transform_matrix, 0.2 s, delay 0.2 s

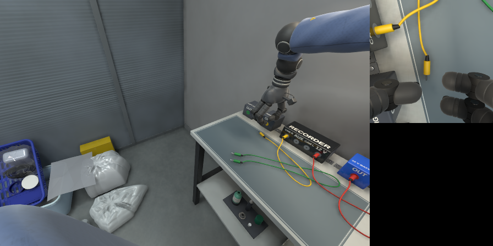R 794 185 91, -1 0 -100, -86 51 0, 21, tips 0 -22 158, 15 21 160, -15 21 160. Base. Camera 120 59 523, 58 55 -61, 69 -73 0
matrix: -0.508 -0.862 -0.006 0.794 -0.862 0.508 -0.002 0.185 0.005 0.004 -1.000 0.091; gripper: 0.021; thumb: 0.000 -0.022 0.158; index: 0.015 0.021 0.160; middle: -0.015 0.021 0.160
base: 0.000 0.000 0.000

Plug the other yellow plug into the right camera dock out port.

matrix: -0.511 -0.860 -0.004 0.794 -0.860 0.511 -0.001 0.182 0.003 0.003 -1.000 0.085; middle: -0.015 0.022 0.160
